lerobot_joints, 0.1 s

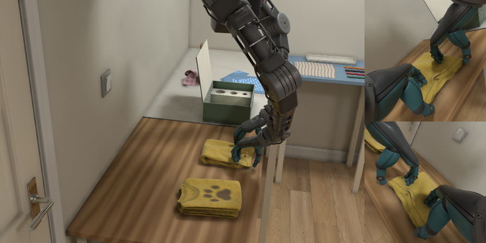R joints -43 21 -63 76 79 49 -65, -90 -47 24, 9 3 -100, 94 33 9, 66, tips 15 7 125, 21 87 126, 4 87 125, -13 88 122. L joints -45 26 -60 80 76 44 -65, -89 80 25, 8 -4 -100, -91 41 -9, 56, tips 15 -11 124, 21 -82 125, 4 -82 125, -13 -83 122. Torso joints 633. Base. Camera -73 1683 965, 14 -89 -44, -99 -16 2
{"right_j1.pos": -43.4, "right_j2.pos": 20.8, "right_j3.pos": -62.5, "right_j4.pos": 75.8, "right_j5.pos": 78.7, "right_j6.pos": 49.3, "right_j7.pos": -65.1, "right_grip.pos": 68, "right_thumb_x.pos": 14.9, "right_thumb_y.pos": 6.6, "right_thumb_z.pos": 124.7, "right_index_x.pos": 21.1, "right_index_y.pos": 87.5, "right_index_z.pos": 125.7, "right_middle_x.pos": 3.5, "right_middle_y.pos": 87.0, "right_middle_z.pos": 125.3, "right_ring_x.pos": -12.9, "right_ring_y.pos": 88.0, "right_ring_z.pos": 121.6, "left_j1.pos": -45.2, "left_j2.pos": 26.0, "left_j3.pos": -59.6, "left_j4.pos": 79.7, "left_j5.pos": 75.7, "left_j6.pos": 44.5, "left_j7.pos": -64.7, "left_grip.pos": 58, "left_thumb_x.pos": 15.0, "left_thumb_y.pos": -11.1, "left_thumb_z.pos": 124.0, "left_index_x.pos": 21.1, "left_index_y.pos": -82.0, "left_index_z.pos": 125.1, "left_middle_x.pos": 4.0, "left_middle_y.pos": -82.0, "left_middle_z.pos": 125.1, "left_ring_x.pos": -12.7, "left_ring_y.pos": -82.8, "left_ring_z.pos": 121.7, "t1.pos": 633.4, "forward.pos": 0.0, "left.pos": 0.0, "turn_left.pos": 0.0}

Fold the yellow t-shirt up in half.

{"right_j1.pos": -42.8, "right_j2.pos": 20.3, "right_j3.pos": -62.7, "right_j4.pos": 74.5, "right_j5.pos": 78.4, "right_j6.pos": 49.3, "right_j7.pos": -64.2, "right_grip.pos": 69, "right_thumb_x.pos": 15.0, "right_thumb_y.pos": 6.3, "right_thumb_z.pos": 124.7, "right_index_x.pos": 21.1, "right_index_y.pos": 87.5, "right_index_z.pos": 125.7, "right_middle_x.pos": 3.5, "right_middle_y.pos": 87.2, "right_middle_z.pos": 125.3, "right_ring_x.pos": -12.8, "right_ring_y.pos": 88.2, "right_ring_z.pos": 121.6, "left_j1.pos": -44.5, "left_j2.pos": 25.5, "left_j3.pos": -59.8, "left_j4.pos": 78.4, "left_j5.pos": 75.3, "left_j6.pos": 44.5, "left_j7.pos": -63.8, "left_grip.pos": 58, "left_thumb_x.pos": 15.1, "left_thumb_y.pos": -10.8, "left_thumb_z.pos": 124.0, "left_index_x.pos": 21.1, "left_index_y.pos": -82.1, "left_index_z.pos": 125.1, "left_middle_x.pos": 4.0, "left_middle_y.pos": -82.0, "left_middle_z.pos": 125.0, "left_ring_x.pos": -12.7, "left_ring_y.pos": -82.9, "left_ring_z.pos": 121.7, "t1.pos": 633.4, "forward.pos": 0.0, "left.pos": 0.0, "turn_left.pos": 0.0}
